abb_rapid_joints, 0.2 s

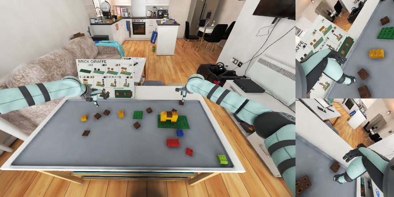R joints 75 49 -58 74 70 -78 79, 690 -239 98, -1 1 -100, 98 -21 -1, 55, tips 13 6 104, 18 73 105, 3 73 105. L joints 86 74 -83 91 94 -45 33, 623 282 124, 0 0 -100, -93 37 0, 55, tips 12 -5 104, 18 -73 106, 3 -74 105. Torso joints 186. Base. Head 0 31. Camera 189 0 553, 73 0 -68, 0 -100 0
T_ROB_R: MoveAbsJ [75.1,49.4,-58.0,73.9,70.2,-78.4,78.5], vmax, fine, tool0;
T_ROB_R: g_MoveTo 54.8;
T_ROB_R: Set_thumb [12.8,5.7,104.2];
T_ROB_R: Set_index [18.1,72.8,105.4];
T_ROB_R: Set_middle [2.9,73.4,105.2];
T_ROB_L: MoveAbsJ [86.3,74.0,-83.3,90.8,94.5,-45.1,32.6], vmax, fine, tool0;
T_ROB_L: g_MoveTo 55.3;
T_ROB_L: Set_thumb [12.4,-5.4,104.3];
T_ROB_L: Set_index [17.6,-73.2,105.5];
T_ROB_L: Set_middle [2.9,-73.5,104.9];
Set_torso [185.6];
Set_base [0.0,0.0,0.0];
Set_head [-0.1,31.5];

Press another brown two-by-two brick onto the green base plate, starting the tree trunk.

T_ROB_R: MoveAbsJ [75.3,45.4,-58.3,64.0,67.3,-73.0,73.6], vmax, fine, tool0;
T_ROB_R: g_MoveTo 55.1;
T_ROB_R: Set_thumb [12.9,5.8,104.2];
T_ROB_R: Set_index [18.1,72.9,105.4];
T_ROB_R: Set_middle [2.9,73.8,105.1];
T_ROB_L: Set_thumb [12.4,-5.5,104.3];
T_ROB_L: Set_index [16.8,-73.4,105.4];
T_ROB_L: Set_middle [2.9,-73.7,104.9];
Set_base [0.0,0.2,0.0];
